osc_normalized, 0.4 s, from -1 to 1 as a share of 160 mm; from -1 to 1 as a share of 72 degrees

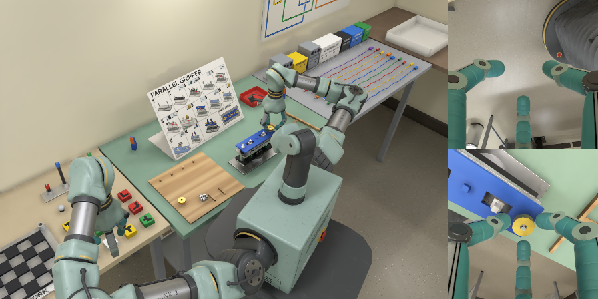R 325 -512 131, 0 0 -100, -20 -98 0, 34, tips 0 -25 147, 22 12 147, -21 13 147. L 353 320 299, 0 0 -100, 0 -100 0, 50, tips 0 33 147, 29 -16 147, -29 -17 146. Base. Camera -174 647 1130, 39 -63 -67, -84 -55 3

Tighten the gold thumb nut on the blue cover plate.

[0.000, -0.005, -0.030, 0.004, 0.000, 0.665, 0.53, 0.000, 0.000, 0.000, 0.000, 0.000, 0.000, 0.000, 0.000, 0.000, 0.000, 0.000, 0.000, 0.000, 0.000, 0.000, 0.29, 0.000, 0.000, 0.000, 0.000, 0.000, 0.000, 0.000, 0.000, 0.000, 0.000, 0.000, 0.000]
